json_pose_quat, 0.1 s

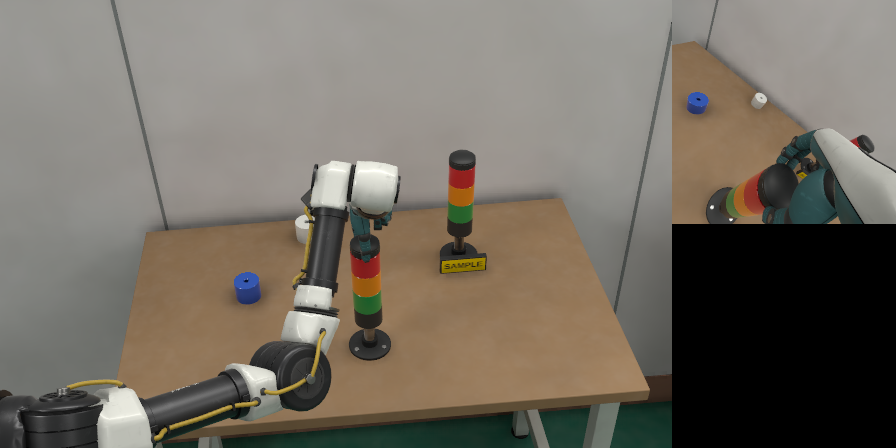R 528 -571 1083, 0 0 -100, 100 6 0, 50, tips 15 14 125, 24 77 126, 6 81 126, -10 40 66, -21 39 60. Base. Camera -618 -554 2021, 79 2 -61, -2 -100 -6
{"arm": {"position": [0.528, -0.571, 1.083], "rotation": [0.002, -0.686, -0.727, 0.001], "gripper": 0.050, "thumb": [0.015, 0.014, 0.125], "index": [0.024, 0.077, 0.126], "middle": [0.006, 0.081, 0.126], "ring": [-0.010, 0.040, 0.066], "little": [-0.021, 0.039, 0.060]}, "base": [0.000, 0.000, 0.000]}

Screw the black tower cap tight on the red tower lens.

{"arm": {"position": [0.527, -0.571, 1.083], "rotation": [0.002, -0.832, -0.554, 0.000], "gripper": 0.047, "thumb": [0.015, 0.017, 0.124], "index": [0.024, 0.075, 0.125], "middle": [0.006, 0.078, 0.125], "little": [-0.021, 0.039, 0.059]}}
